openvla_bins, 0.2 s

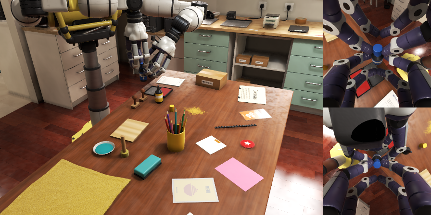R -134 -247 1546, 3 87 49, 40 44 -80, 20, tips 30 -22 234, 29 23 234, -29 12 230, -29 -11 231. L -83 -202 1598, -57 82 8, -50 -42 76, 34, tips 30 31 234, 29 -29 234, -29 -10 227, -29 10 227. Camera 739, -3 -87 -50

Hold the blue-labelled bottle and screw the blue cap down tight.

126 126 133 130 169 152 6 128 128 128 128 128 128 128 128 128 128 128 128 128 128 128 128 128 128 25 128 128 128 128 128 128 128 128 128 128 128 128
